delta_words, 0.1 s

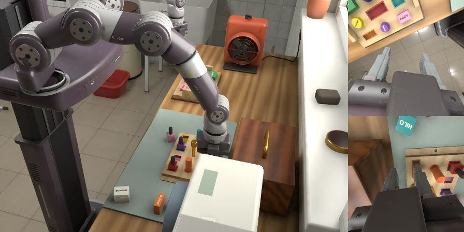R 127 768 772, 0 100 1, -99 0 15, 34. L 13 661 1383, 0 100 0, -80 0 -61, 60. Base. Camera 1722, 1 60 80, 100 -1 0

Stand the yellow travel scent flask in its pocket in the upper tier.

R left 8 near 53 ccw 2 L right 0 tipaway 0 B500500500
